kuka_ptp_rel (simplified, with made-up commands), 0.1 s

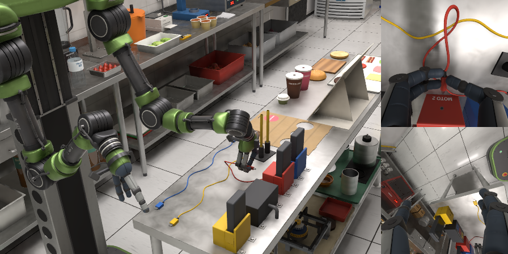R joints -5 4 133 -18 -82 -158, 538 -221 228, 32 0 -95, -88 37 -29, 126, tips 0 -75 146, 12 74 147, -12 74 147. L joints 4 21 81 -40 -96 -101, 592 324 38, -1 0 -100, 2 100 0, 4, tips 0 11 128, 12 -10 130, -12 -12 131. Torso joints 705. Base. Camera 1273 -908 965, -53 70 -47, 82 57 -7

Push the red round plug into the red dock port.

L: PTP_REL {A1 -0.09, A2 1.12, A3 -1.99, A4 0.05, A5 0.60, A6 0.62}
L: GRIP(0.0)
